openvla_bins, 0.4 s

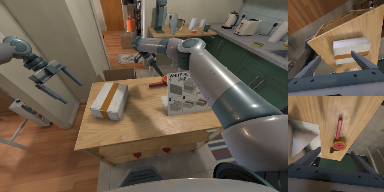R 119 -207 802, 57 44 69, -24 -72 65, 128. L -401 -23 567, 40 65 65, 13 -74 66, 128. Base. Head -8 48. Camera 642, 0 -67 -75

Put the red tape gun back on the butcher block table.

129 127 127 128 128 128 254 128 128 128 128 128 128 255 128 128 128 128 128
